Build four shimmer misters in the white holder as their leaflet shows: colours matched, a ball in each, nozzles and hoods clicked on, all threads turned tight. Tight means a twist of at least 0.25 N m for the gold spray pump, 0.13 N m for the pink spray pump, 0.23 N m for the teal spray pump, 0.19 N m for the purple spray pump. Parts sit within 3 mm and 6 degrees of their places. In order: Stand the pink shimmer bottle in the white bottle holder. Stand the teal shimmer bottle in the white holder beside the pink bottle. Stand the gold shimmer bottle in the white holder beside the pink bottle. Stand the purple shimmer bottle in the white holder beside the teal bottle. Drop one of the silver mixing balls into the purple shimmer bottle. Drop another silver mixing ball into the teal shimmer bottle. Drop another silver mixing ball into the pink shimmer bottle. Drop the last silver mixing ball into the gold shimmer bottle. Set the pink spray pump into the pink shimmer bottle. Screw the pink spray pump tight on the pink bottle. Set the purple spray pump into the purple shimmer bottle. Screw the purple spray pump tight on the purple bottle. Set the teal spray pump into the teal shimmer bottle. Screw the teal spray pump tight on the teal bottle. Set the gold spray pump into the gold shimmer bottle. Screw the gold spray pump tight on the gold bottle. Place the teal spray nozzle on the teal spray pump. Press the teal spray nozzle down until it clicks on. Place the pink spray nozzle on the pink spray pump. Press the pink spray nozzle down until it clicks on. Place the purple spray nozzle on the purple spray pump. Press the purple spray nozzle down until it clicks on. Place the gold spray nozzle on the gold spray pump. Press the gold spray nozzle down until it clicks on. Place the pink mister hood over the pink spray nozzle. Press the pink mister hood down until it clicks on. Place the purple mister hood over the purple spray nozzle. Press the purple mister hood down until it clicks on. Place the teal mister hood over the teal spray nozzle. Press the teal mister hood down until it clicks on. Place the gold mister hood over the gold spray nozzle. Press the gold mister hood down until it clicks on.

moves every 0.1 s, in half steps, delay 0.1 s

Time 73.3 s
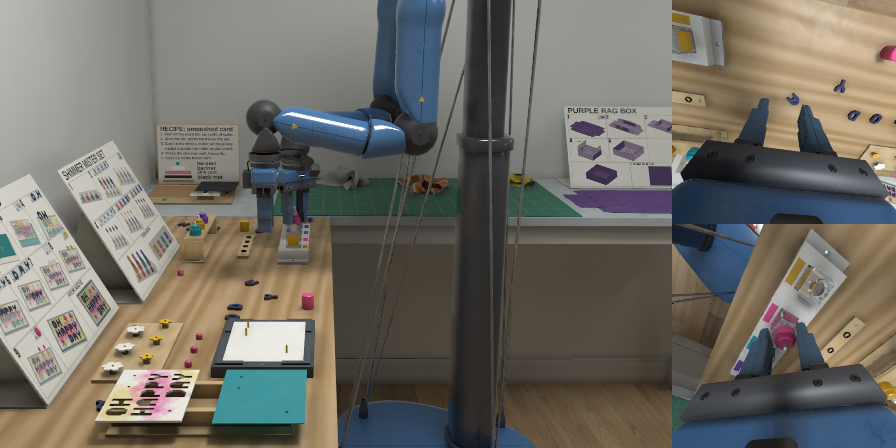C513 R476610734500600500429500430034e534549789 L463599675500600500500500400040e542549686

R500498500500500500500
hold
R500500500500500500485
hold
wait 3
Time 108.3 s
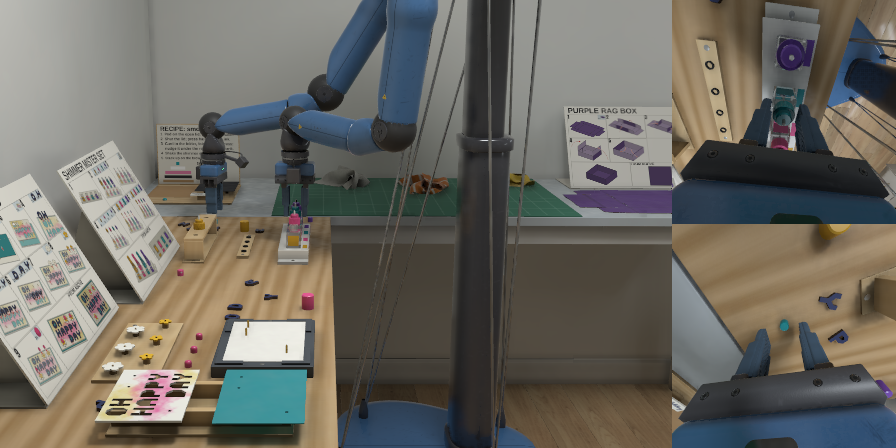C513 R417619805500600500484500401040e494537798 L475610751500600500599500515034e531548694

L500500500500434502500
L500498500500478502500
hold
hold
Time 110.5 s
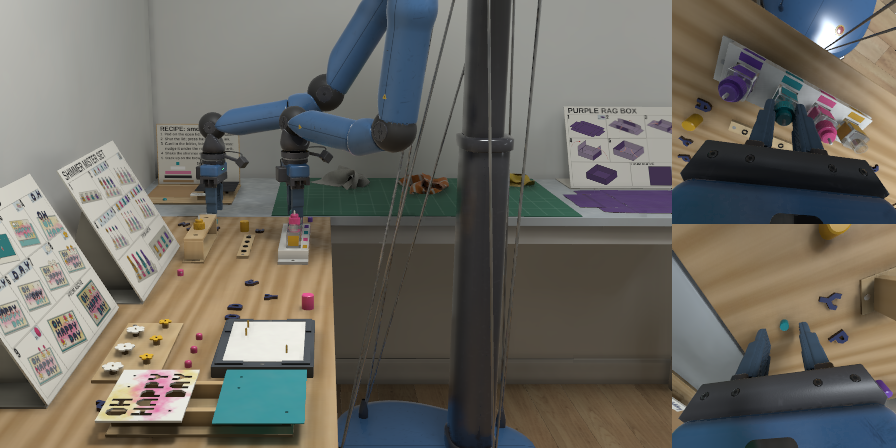C513 R417620805500600500484500401040e494537798 L475610751500600500520500402026e531549694

L500500500500618500500
L500500500500616502500
L500500500500616502500
L500500500500618500500
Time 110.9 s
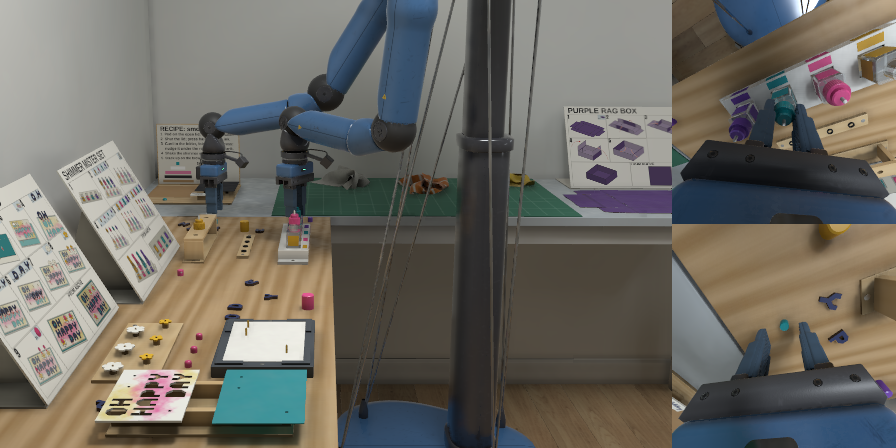C513 R417620805500600500484500401040e494537798 L475610751500600500436500423026e531548694

L500500500500618500500
L500500500500616500500
L500500500500616502500
L500500500500618502500
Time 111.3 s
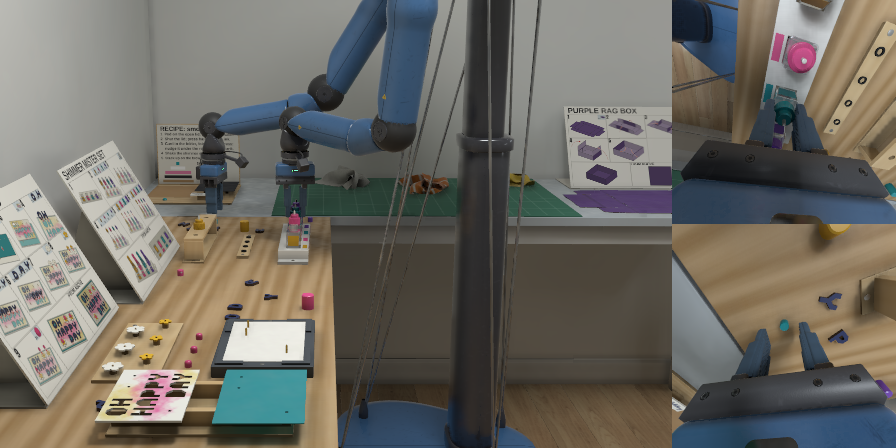C513 R417620805500600500484500401040e494537798 L475610751500600500401500513026e531548694

L500500500500618500500
L500500500500616500500
L500500500500616500500
L500500500500618500500
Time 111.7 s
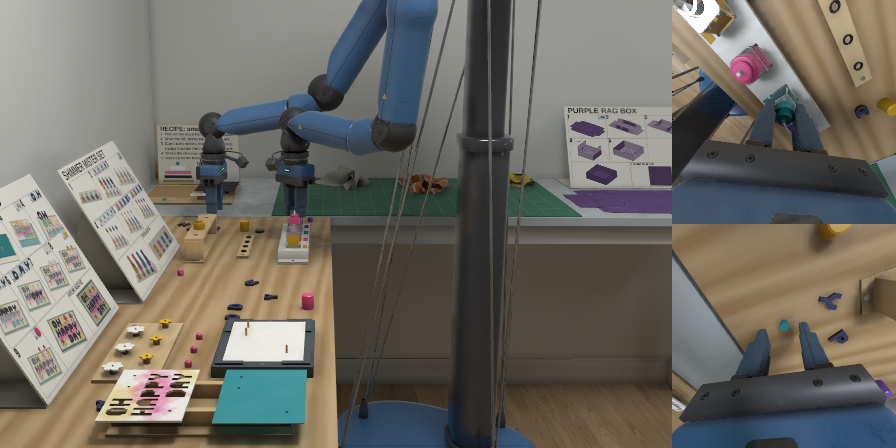C513 R417620805500600500484500401040e494537798 L475610751500600500449500586026e531548694

L500500500500618500500
L500500500500616500500
L500500500500608500500
L500500500500568500500
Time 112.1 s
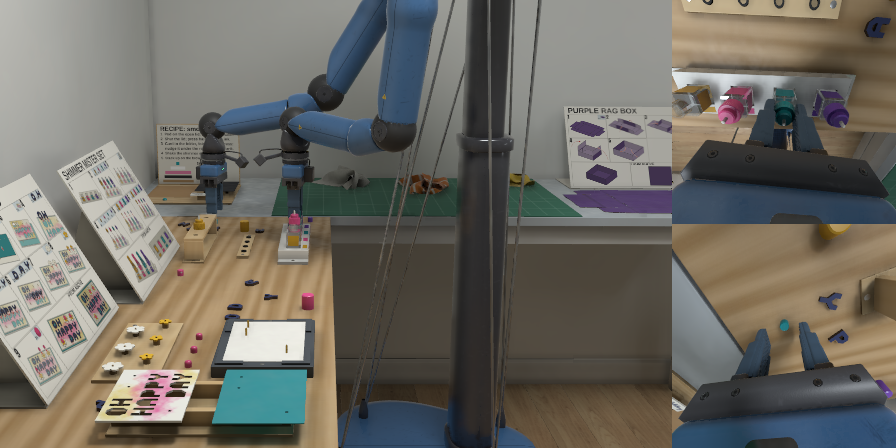C513 R417619805500600500484500401040e494537798 L475610751500600500534500594026e531548694

hold
L502500500500504500500
hold
hold
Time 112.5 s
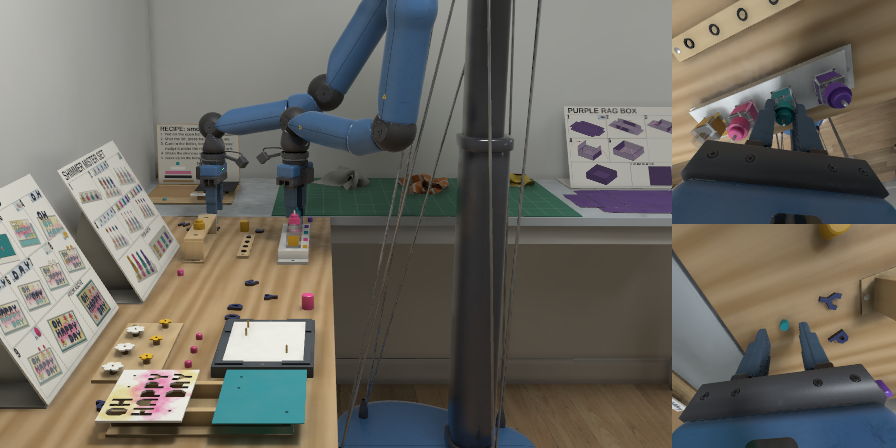C513 R417620805500600500484500401040e494537798 L475610751500600500552500585026e531548694

L500500500500500500510
L500500500500500500508
hold
hold
hold
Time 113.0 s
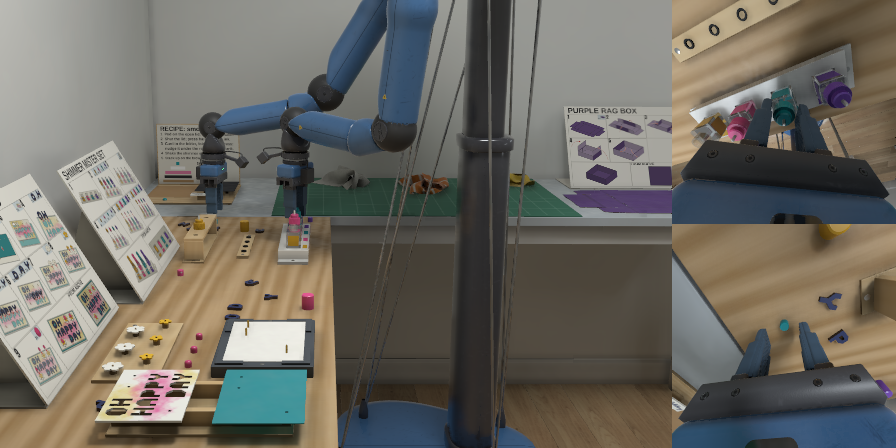C513 R417620805500600500484500401040e494537798 L475610751500600500552500585034e531549694

hold
L500498500500492500500
L500498500500450500500
L500500500500406500500
L502500500500388500500
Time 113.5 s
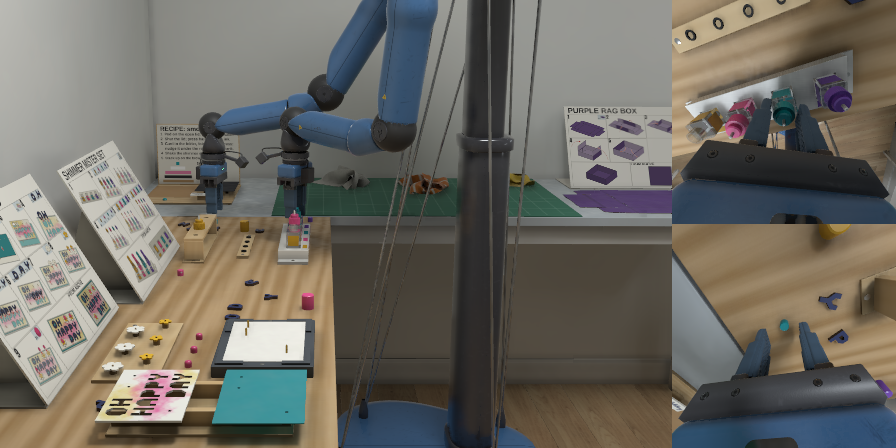C513 R417620805500600500484500401040e494537798 L475610751500600500538500593034e531548694

L502500500500384500500
L500500500500382500500
L500500500500390500500
L500498500500432500500
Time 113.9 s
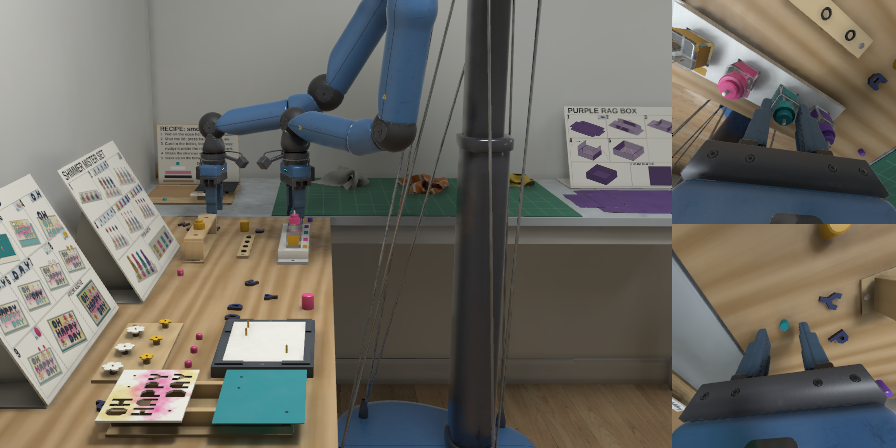C513 R417620805500600500484500401040e494537798 L475610751500600500444500583034e531548694

hold
hold
hold
L500500500500500500484
hold
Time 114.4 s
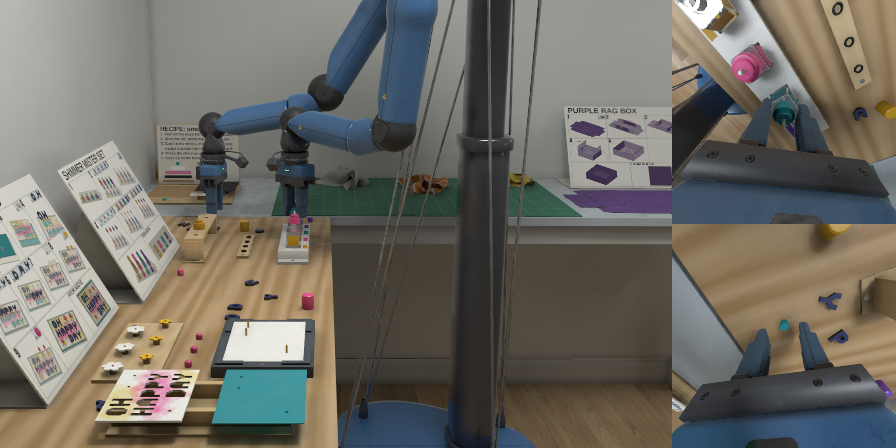C513 R417620805500600500484500401040e494537798 L475610751500600500429500570034e531548694

hold
hold
hold
hold
L502500500500526500500
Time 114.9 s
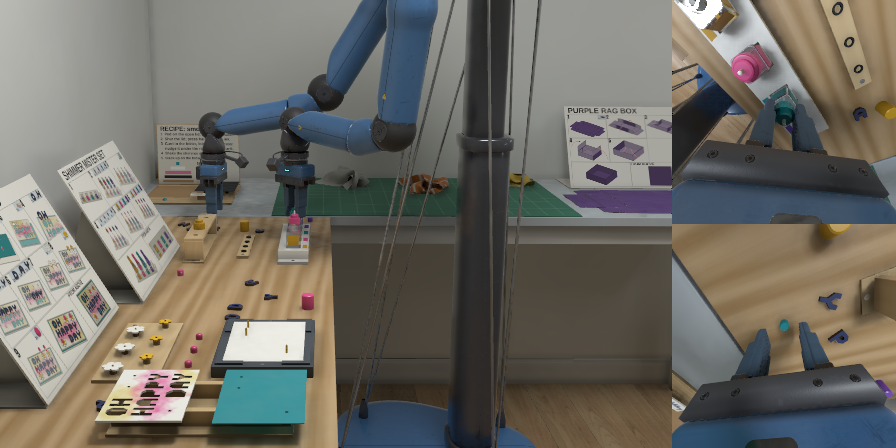C513 R417620805500600500484500401040e494537798 L475610751500600500429500570026e531548694

L502500500500574500500
L500500500500606500500
L500500500500616500500
L500500500500618500500
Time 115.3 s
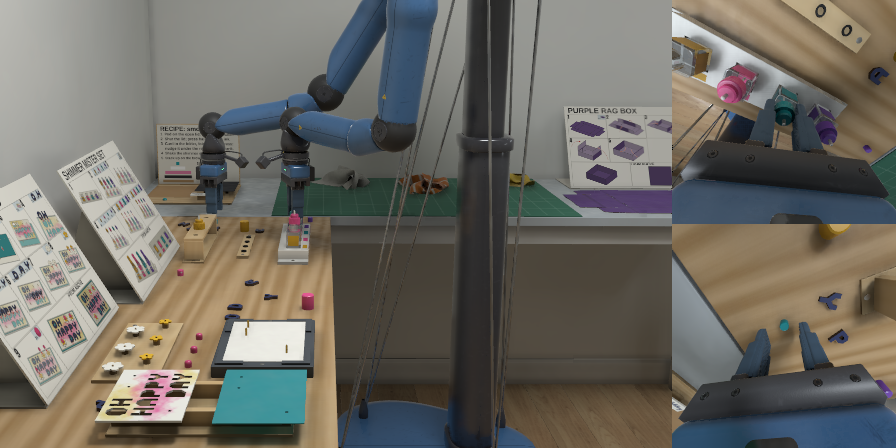C513 R417620805500600500484500401040e494537798 L475610751500600500491500600026e531548694

L500500500500618500500
L500500500500592500500
L500500500500546500500
hold
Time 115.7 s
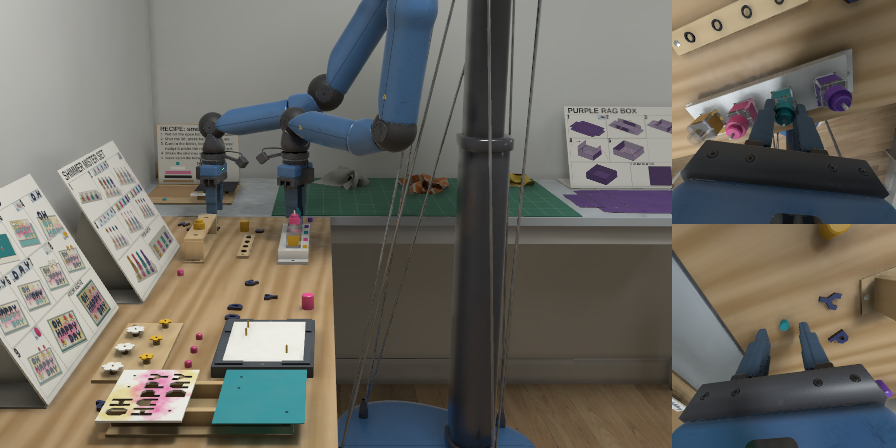C513 R417620805500600500484500401040e494537798 L475610751500600500551500586027e531549694

hold
L502500500500502500514
hold
hold
hold
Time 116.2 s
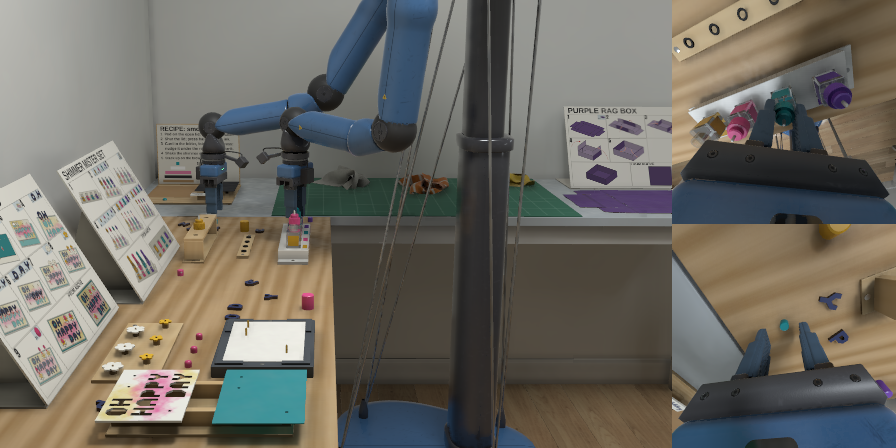C513 R417620805500600500484500401040e494537798 L475610751500600500552500586027e532549694

L500498500
hold
L498496500500498500500
L494478499500488500500
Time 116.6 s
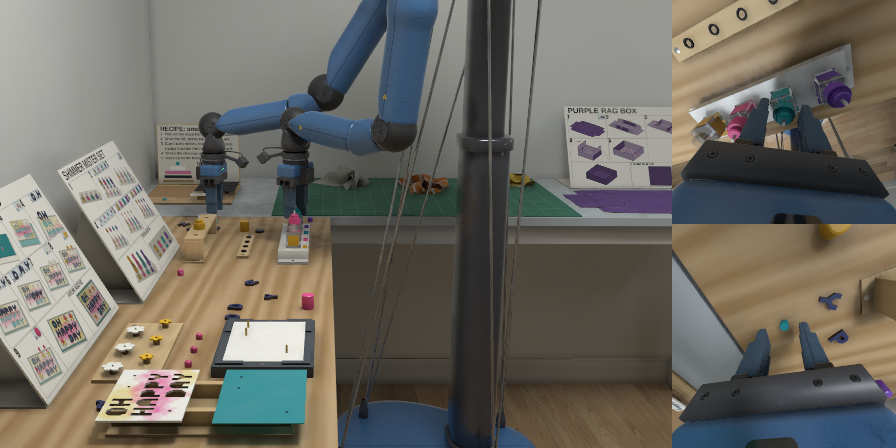C513 R418619805500600500484500401040e494537798 L475610751500600500552500586040e531549694

L485456496500470500500
L469446491500438500500
L452444485500410500500
L442450482500398500500
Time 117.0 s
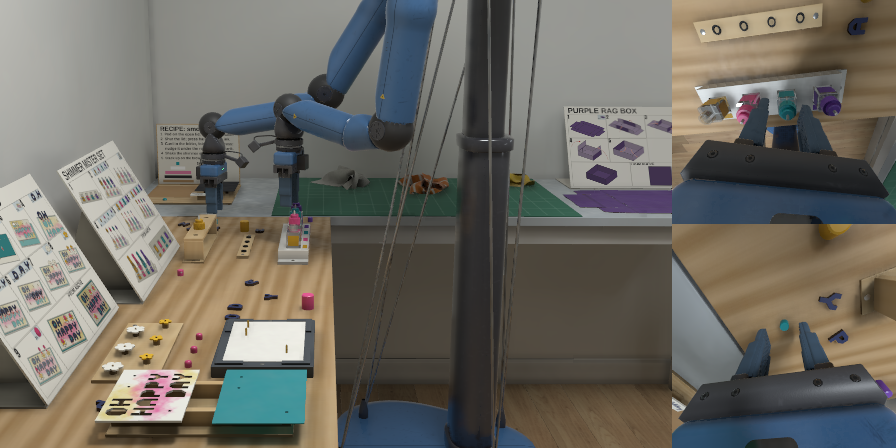C513 R418619805500600500484500401040e494537798 L469599749500600500510500600040e528548696

L436458483500396500500
L434464481500396500500
L431468479500396500500
L429472478500396498500
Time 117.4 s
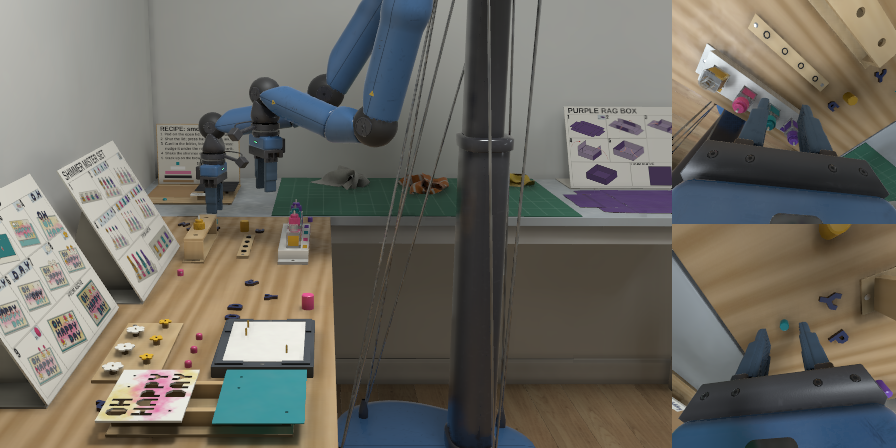C513 R417620805500600500484500401040e494537798 L454591745500600500435500576040e519546700

L427476478500396500500
L427482478498396500500
L427486478498396500500
L425492480500396500500
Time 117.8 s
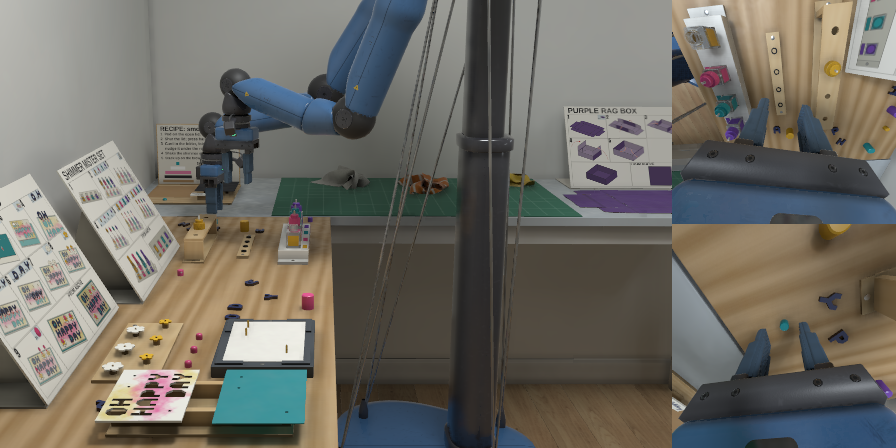C513 R417619805500600500484500401040e494537798 L437587740500600500400500506040e507541703

L425502480500396500500
L429516480500396502500
L435532479500396502500
L454550485500396500500
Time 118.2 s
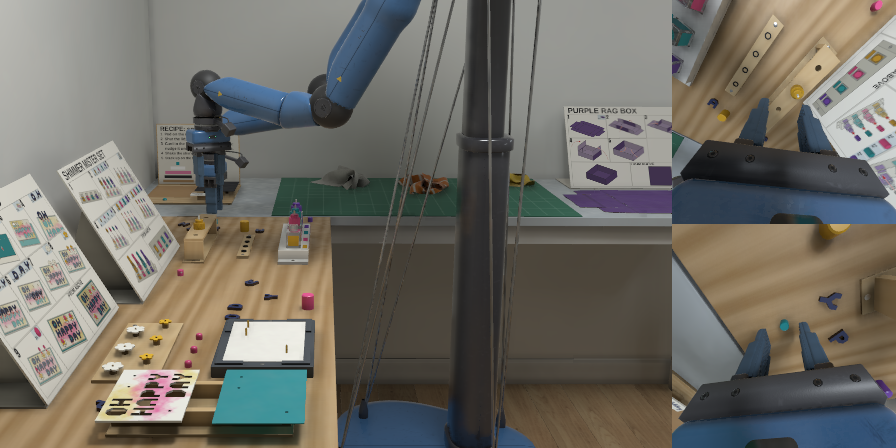C513 R417620805500600500484500401040e494537798 L421590735500600500426500432040e495536704

L475566493500396500500
L490576497498398502500
L498576500498408502500
L502566502500446502500
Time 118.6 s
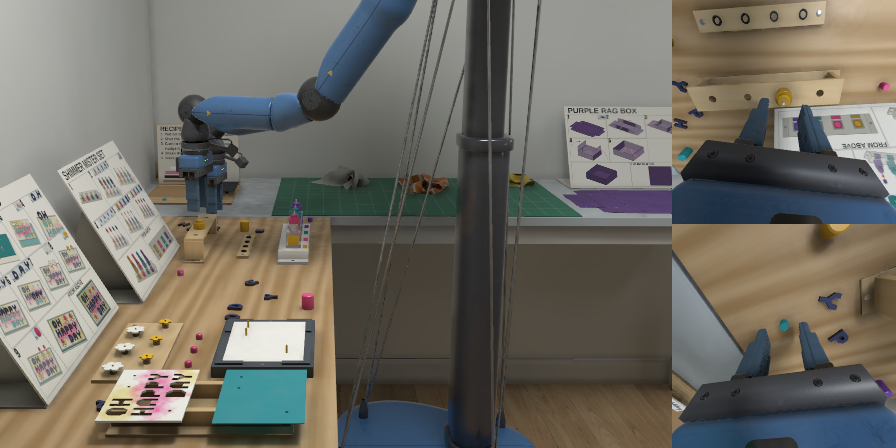C513 R417620805500600500484500401040e494537798 L418606734500600499493500400040e490533705

L502550500502482502500
L502526500
L502508500500500500500
hold
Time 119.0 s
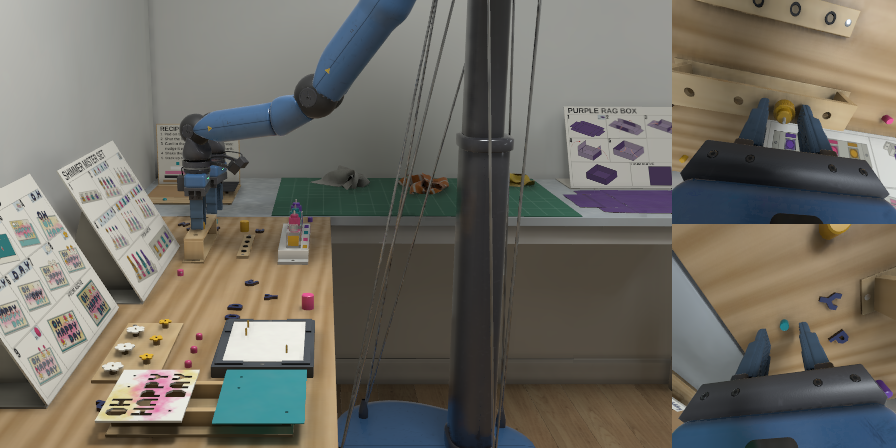C513 R417620805500600500484500401040e494537798 L418613734500600500502500400040e489532706

hold
L500498500500500500480
hold
hold
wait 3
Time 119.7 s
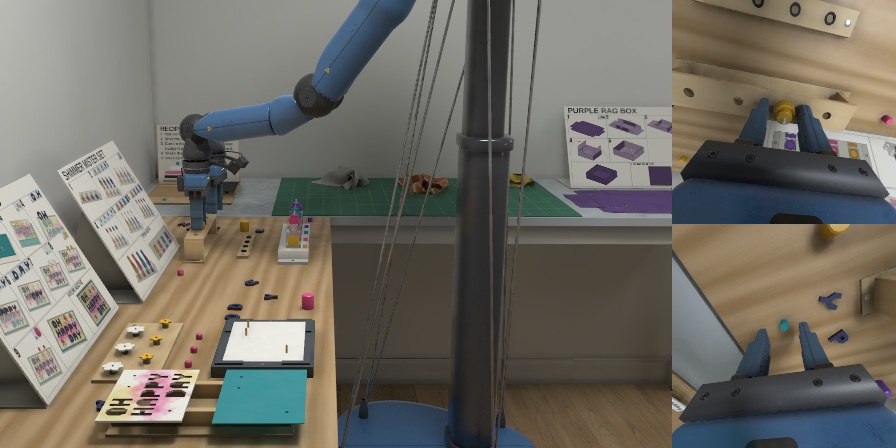C513 R417620805500600500484500401040e494537798 L418613734500600500502500400040e489532706

hold
hold
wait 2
L500496500500500500493
L500476500500492500504
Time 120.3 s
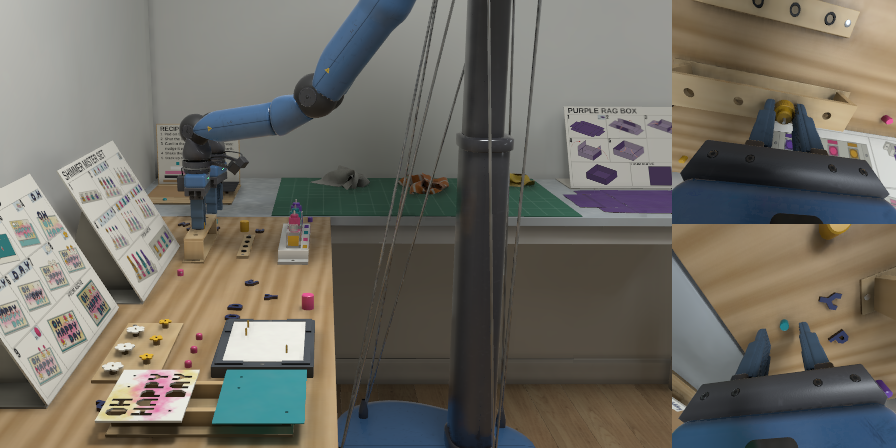C513 R417620805500600500484500401040e494537798 L418613734500600500502500400026e489532706

L502454500500480500500
L502442500500466500500
L510440499500450500500
L535448490500436500500
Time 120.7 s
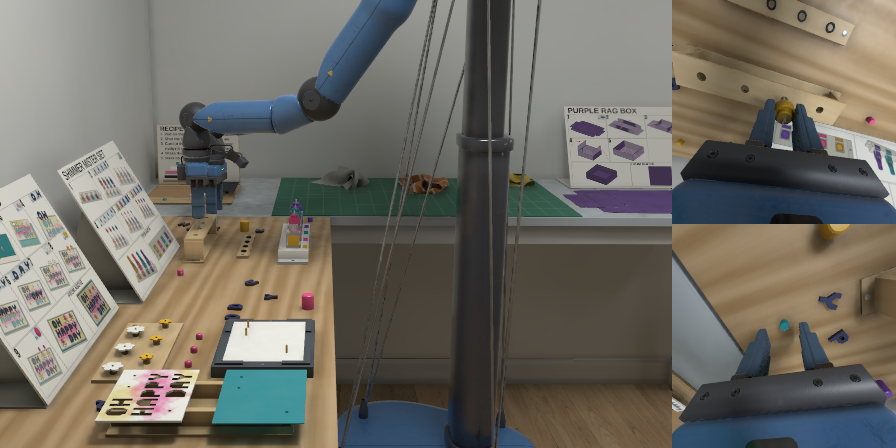C513 R417620805500600500484500401040e494537798 L418603734500600500522500402026e493534704

L563460483500426500500
L584470477500418498500
L594478474500412498500
L598486473500410500500
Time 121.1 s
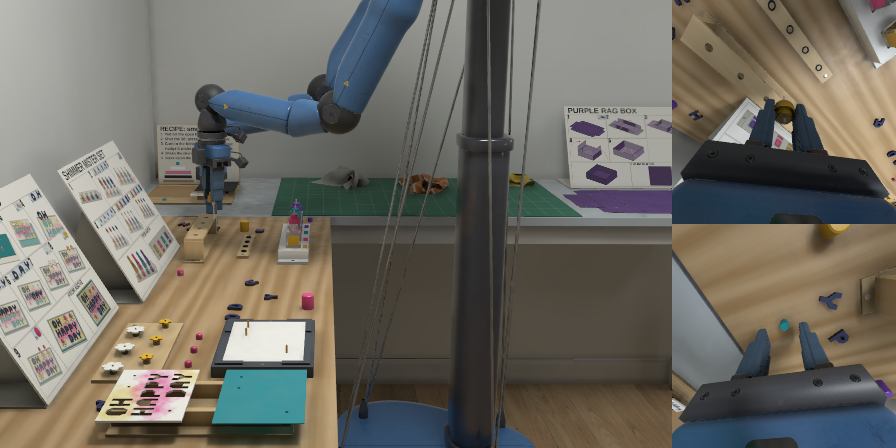C513 R417620805500600500484500401040e494537798 L433594730500600500572500431026e509543699

L600492473500410498500
L598494473500410498500
L598498473500410498500
L598502473500410498500
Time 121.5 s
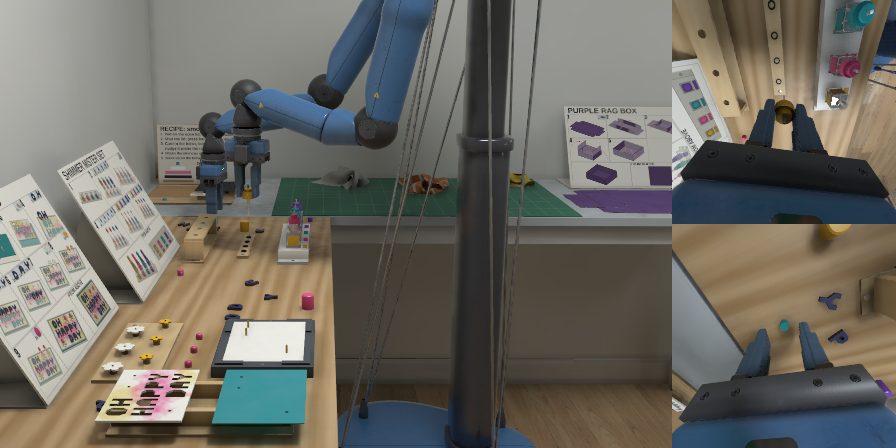C513 R417620805500600500484500401040e494537798 L454592724499600500600501493026e529548691

L594504476500412500500
L580510479500426500500
L561518483500440498500
L533534490500446498500
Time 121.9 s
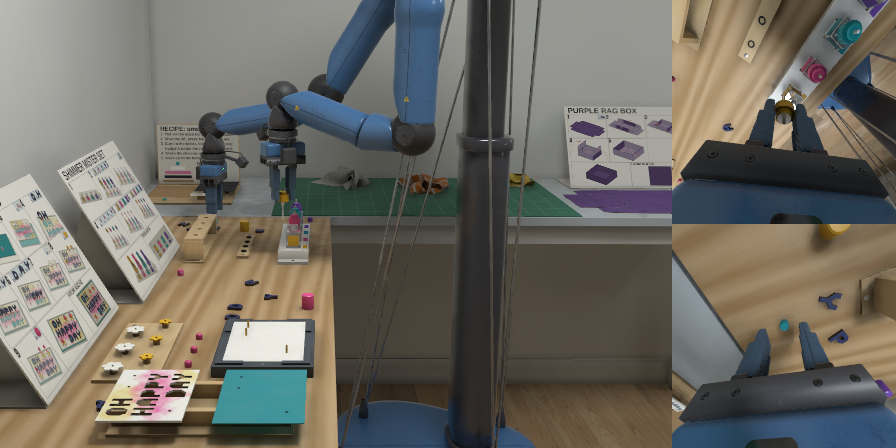C513 R418619805500600500484500401040e494537798 L473594719500600500586500551026e545549683

L510548497500452500500
L500552500500464500500
L498544500500476500500
L500526500
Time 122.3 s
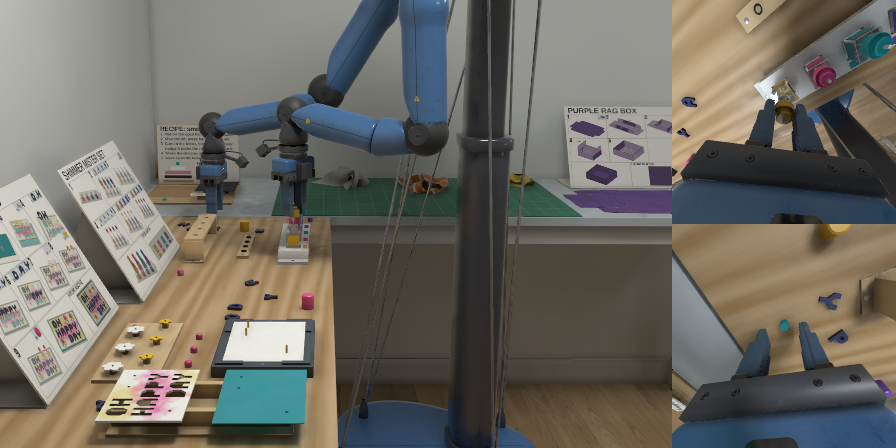C513 R417620805500600500484500401040e494537798 L476603718500600500567500575026e547549682

hold
hold
hold
hold
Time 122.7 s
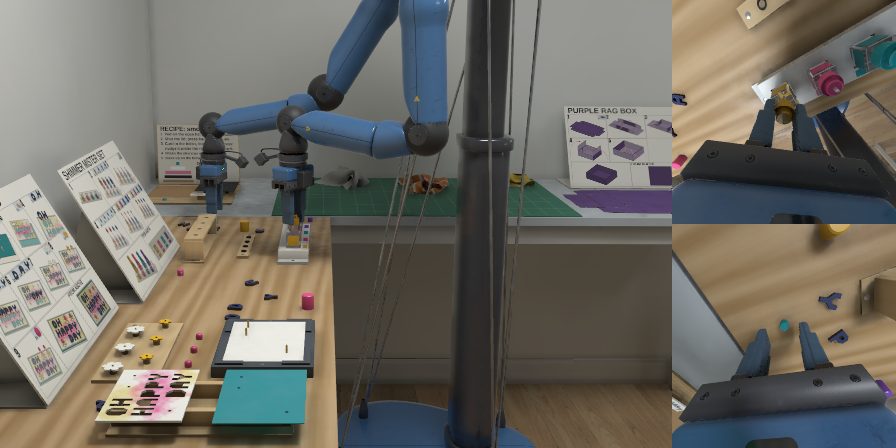C513 R418619805500600500484500401040e494537798 L476606718500600500563500578026e547549682

L500500500500498500500
L500502500
L502506500
L502508500
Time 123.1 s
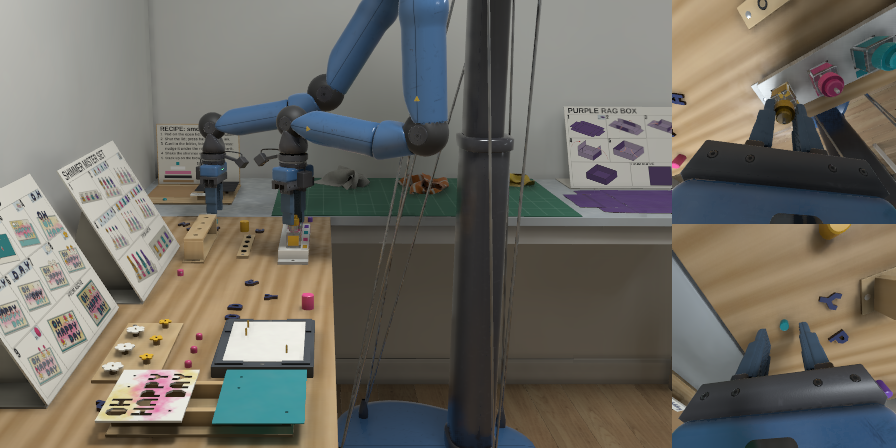C513 R417620805500600500484500401040e494537798 L476607718500600500562500578026e547549682

L500510500
L500510500
hold
hold
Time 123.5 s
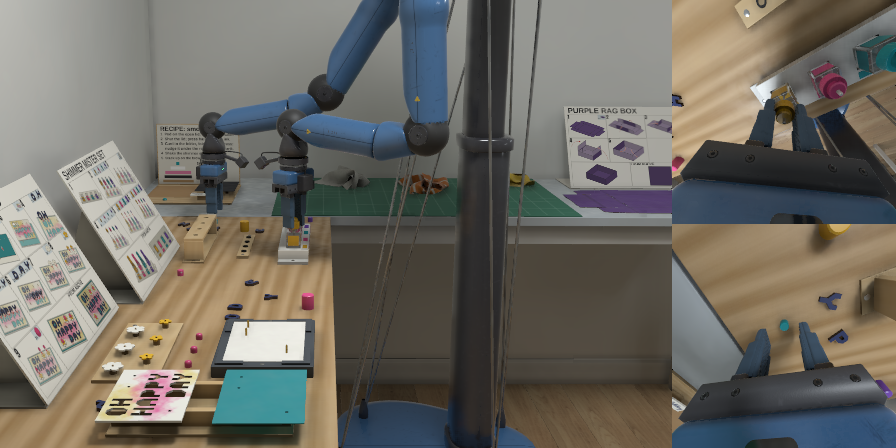C513 R418619805500600500484500401040e494537798 L476608718500600500562500578026e547549682

L500502500500550500500
L500504500500600500500
L500504500500616500500
L500504500500618500500
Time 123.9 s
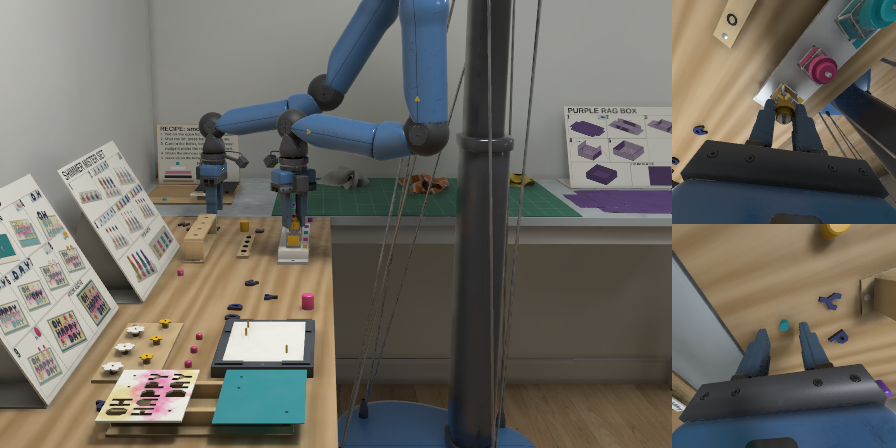C513 R418619805500600500484500401040e494537798 L476608718500600500595500530026e547549682

L500504500500618500500
L500504500500618500500
L500504500500618500500
L502504500500618500500
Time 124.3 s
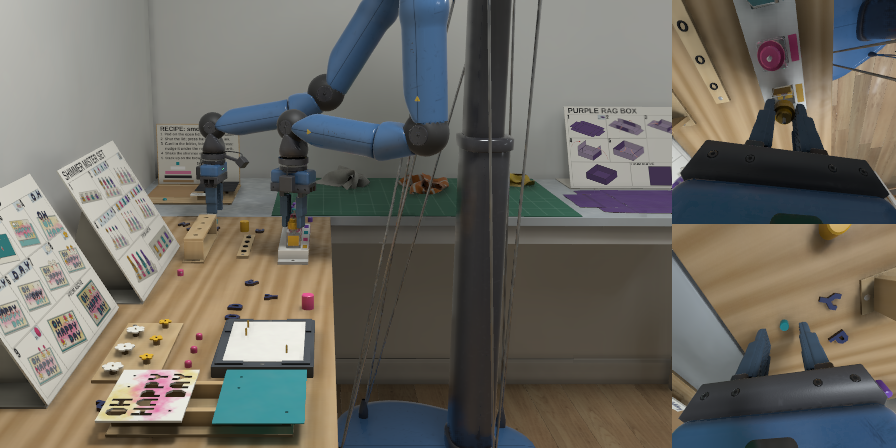C513 R418619805500600500484500401040e494537798 L476608718500600500583500444026e547549682

L502504500500618500500
L502504500500620500500
L502504500500620498500
L502504500500618498500
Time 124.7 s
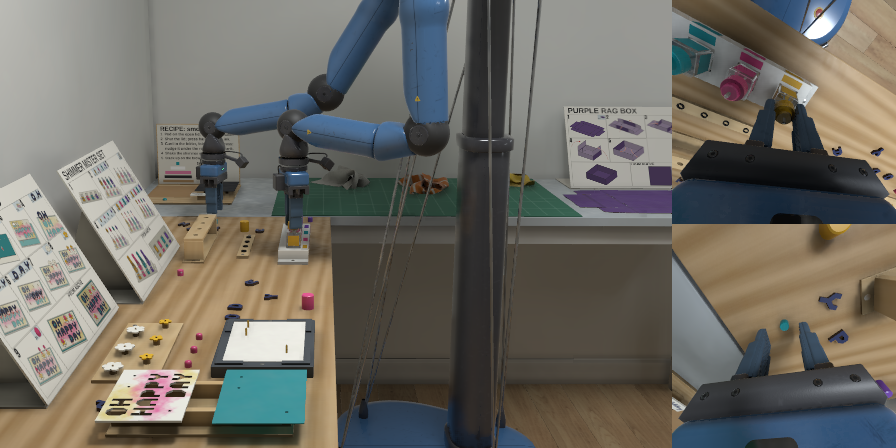C513 R417619805500600500484500401040e494537798 L476609718500600500508500400026e547549682

L502504500500618500500
L502504500500618500500
L502502500500618500500
L502502498500618500500
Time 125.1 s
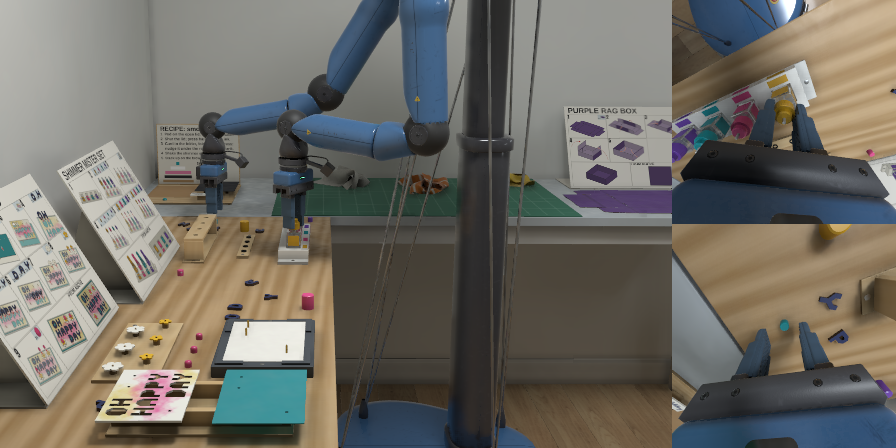C513 R418620805500600500484500401040e494537798 L476609718500600500427500431026e547549682

L502504498500618500500
L502504500498618500500
L500502500498618500500
L500502498500618498500
